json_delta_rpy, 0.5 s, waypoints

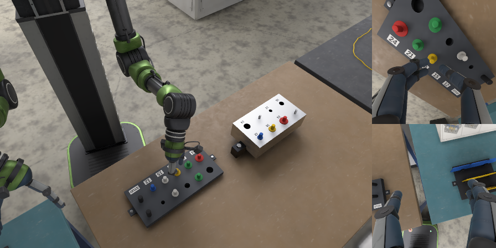R 645 -137 204, 53 2 -85, 14 -99 6, 126, tips 0 -75 146, 12 74 147, -12 74 147. L 563 275 77, 0 1 -100, 84 -55 0, 19, tips 0 18 145, 12 -17 146, -12 -18 147. Base. Camera 1017 153 896, -58 20 -79, 33 94 0

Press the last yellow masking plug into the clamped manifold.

{"right": {"position": {"x": -0.2, "y": 0.2, "z": 0.1}, "index": {"index_x": 0.0, "index_y": -0.1, "index_z": 0.0}}, "left": {"position": {"x": -0.2, "y": 0.9, "z": -24.8}, "rotation": {"roll": -0.1, "pitch": 0.0, "yaw": 0.0}, "grip": 0.13, "thumb": {"thumb_x": 0.0, "thumb_y": -2.0, "thumb_z": 0.0}, "index": {"index_x": 0.0, "index_y": 2.0, "index_z": 0.0}, "middle": {"middle_x": 0.0, "middle_y": 3.0, "middle_z": 0.0}}, "base": {"forward": 0.0, "left": -0.1, "turn_left": 0.0}}
